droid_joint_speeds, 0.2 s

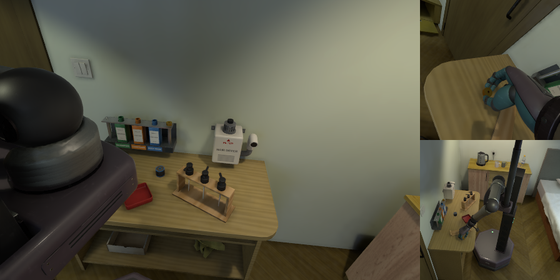R joints -97 89 -27 110 7 -46 46, 253 359 32, 7 4 -100, 63 78 7, 17, tips 15 31 124, 24 63 125, 6 63 125, -10 40 61, -21 40 55. Torso joints 778. Base. Camera -127 -327 676, 79 25 -55, 35 -93 8

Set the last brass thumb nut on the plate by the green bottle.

[0.20, -0.63, -0.13, 0.29, -0.58, 0.36, 0.10, 0.98, 0.000, 0.012, -0.008, 0.000, -0.009, -0.003, -0.001, -0.010, -0.003, 0.000, 0.000, -0.006, -0.001, 0.000, -0.006, 0.006, 0.000, 0.000, 0.00]
